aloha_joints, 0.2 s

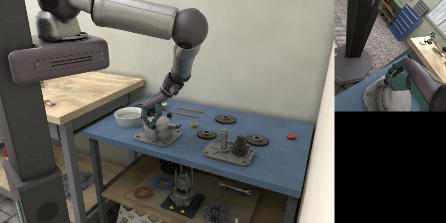R joints 49 103 55 91 117 -63 69, 374 30 89, 0 0 -100, -76 65 0, 0, tips 27 53 117, 23 58 124, 2 56 124, -10 43 56, -22 42 51. Torso joints 951. Base. Camera -254 -799 572, 60 70 -38, 76 -65 -1
[0.858, 1.793, 0.967, 1.585, 2.035, -1.104, 1.205, 0.00, 0.027, 0.053, 0.117, 0.023, 0.058, 0.124, 0.002, 0.056, 0.124, -0.010, 0.043, 0.056, -0.022, 0.042, 0.051, 0.951, 0.000, 0.000, 0.000]

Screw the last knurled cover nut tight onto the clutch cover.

[0.863, 1.771, 0.981, 1.601, 2.043, -1.111, 1.215, 0.00, 0.019, 0.062, 0.113, 0.021, 0.044, 0.119, 0.005, 0.045, 0.117, -0.010, 0.043, 0.056, -0.021, 0.041, 0.051, 0.951, 0.000, 0.000, 0.000]
